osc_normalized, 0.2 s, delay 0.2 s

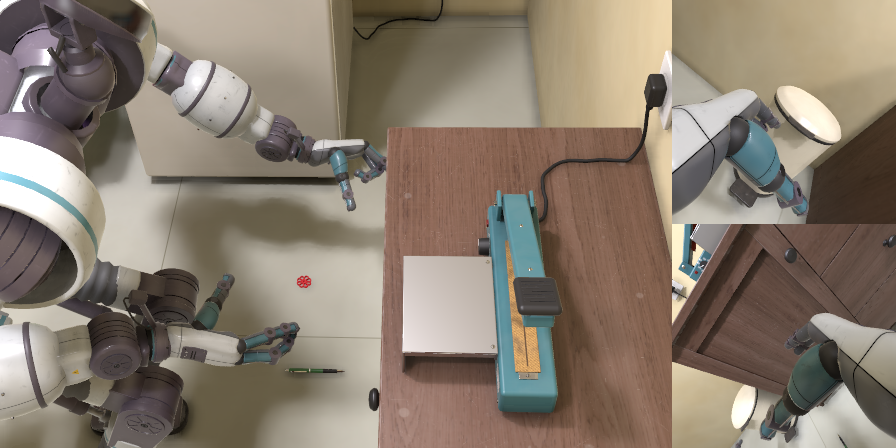R 361 -6 601, 52 83 -22, 79 -56 -24, 119, tips 21 -14 152, 30 130 154, 6 130 155. L 541 500 351, 59 -68 -44, -75 -66 -1, 83, tips 21 14 152, 22 -125 154, 8 -54 93. Camera 616 -901 1879, -8 64 -76, 100 6 -5

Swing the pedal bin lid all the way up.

[0.000, 0.000, 0.000, 0.000, 0.000, 0.000, -1.00, 0.000, 0.000, 0.000, 0.000, 0.000, 0.000, 0.000, 0.000, 0.000, 0.075, -0.086, -0.042, 0.000, 0.000, 0.000, -0.40, 0.000, 0.000, 0.000, 0.000, 0.000, 0.000, 0.000, 0.000, 0.000]
